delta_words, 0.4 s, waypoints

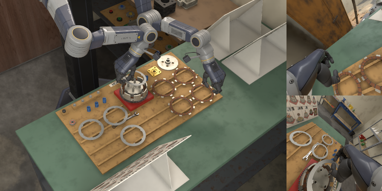R -40 1166 1064, -5 100 -3, -79 -6 -61, 1, tips 18 34 107, 19 55 107, 6 45 66, -10 42 58, -22 41 53. L 341 1202 1058, 4 100 -5, -61 6 79, 13, tips 17 -27 106, 17 -67 107, 6 -43 74, -10 -40 66, -22 -39 60. Base. Camera 1303, 3 76 65, 100 -3 0

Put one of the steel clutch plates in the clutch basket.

R down 29 near 1 tipaway 5 tipright 7 close 1t500504497i500498499m500500500r500499501l500500500 L right 0 close 1t500500500i500500500m500500499r500500500l500500500 B500500500
